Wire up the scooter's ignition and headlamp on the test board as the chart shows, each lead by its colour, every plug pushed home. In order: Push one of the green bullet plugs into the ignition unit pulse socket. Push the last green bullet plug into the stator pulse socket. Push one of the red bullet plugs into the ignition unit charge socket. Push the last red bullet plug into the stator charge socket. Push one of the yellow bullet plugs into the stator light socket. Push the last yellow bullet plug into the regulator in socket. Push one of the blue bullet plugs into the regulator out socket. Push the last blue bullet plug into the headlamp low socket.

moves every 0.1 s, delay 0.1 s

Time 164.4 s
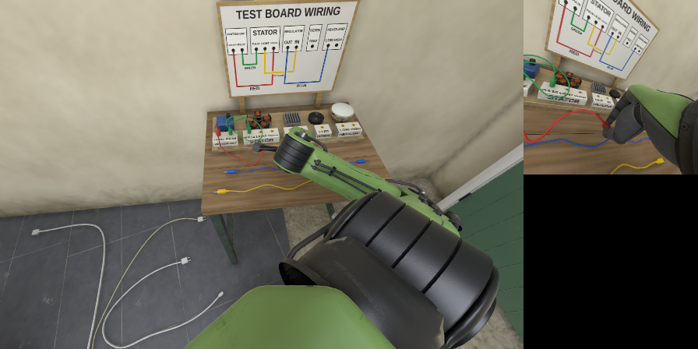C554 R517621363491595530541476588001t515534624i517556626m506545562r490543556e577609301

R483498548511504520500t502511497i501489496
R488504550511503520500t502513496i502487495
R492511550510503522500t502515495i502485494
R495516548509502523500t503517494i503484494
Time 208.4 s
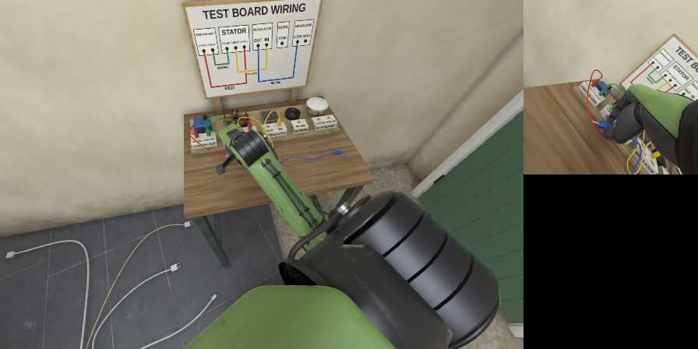C554 R477627367502593538444470577002t515534625i516557626m507544564r490543557e540630292

R522499509516488483500
R522500509516488482500
R522501510515489482500
R522502511515489482500
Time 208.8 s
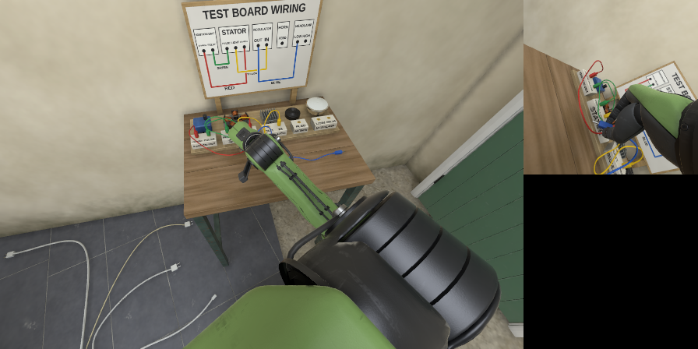C554 R487625372515580559424472559002t515534625i516557626m507544564r490543557e555626293

R522504511514489481500
R522505512514488481500
R521507514513488481500
R522508516513488481500
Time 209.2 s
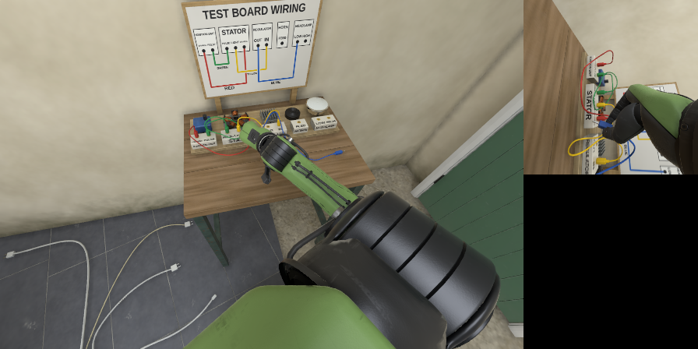C554 R498624380523558578408486538002t515534625i516556626m507544564r490543557e569618296

R523510521512489481500
R523511528512491483500
R517512535510495490500
R509512537508498497500
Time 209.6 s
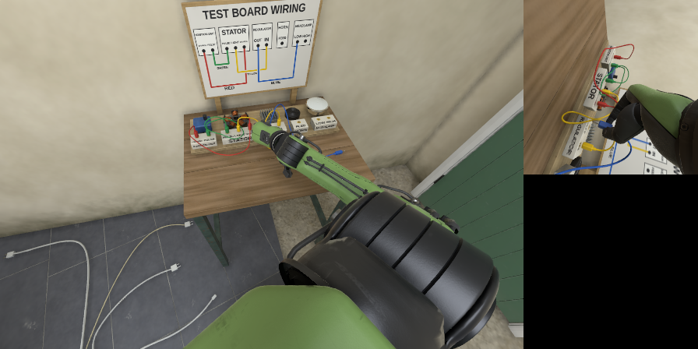C554 R506626390524541588403502525002t515534625i516557626m507544564r490543557e575611299

R500511530505500500500t501509497i501491497
R495509521504501501500t502511497i502490497
R492507515503501502500t501512497i502487496m500500499
R492506512t500508498i501491497
